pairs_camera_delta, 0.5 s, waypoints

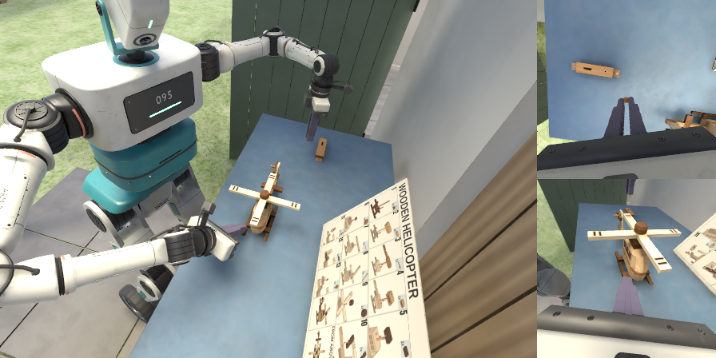R -80 142 845, 42 0 91, 80 48 -37, 0. L 149 -154 1050, -9 71 70, 4 70 -71, 10. Base. Camera 733, 11 -71 -69

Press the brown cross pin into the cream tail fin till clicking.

R: position x=+0 y=+0 z=+0 grip=+1 | L: position x=-102 y=+50 z=-84 rotation rx=-1.7 ry=+11.0 rz=+11.1 grip=-10
